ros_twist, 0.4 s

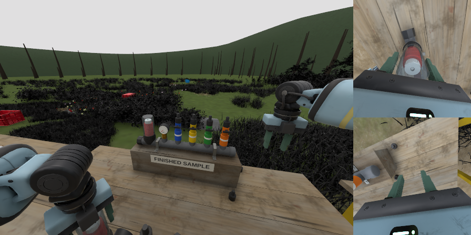R 602 -381 230, 0 -1 -100, -32 -95 1, 45. L 392 214 117, 0 0 -100, 76 -65 0, 69. Base. Camera 216 0 502, 93 0 -37, 0 -100 0

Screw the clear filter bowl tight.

right_twist: {linear: {x: 0.000, y: 0.000, z: 0.000}, angular: {x: 0.00, y: 0.00, z: 0.00}}
right_gripper: {position: 0.045}
left_twist: {linear: {x: -0.001, y: 0.001, z: 0.000}, angular: {x: -0.01, y: 0.00, z: 0.18}}
left_gripper: {position: 0.053}
cmd_vel: {linear: {x: 0.000, y: 0.000}, angular: {z: 0.000}}
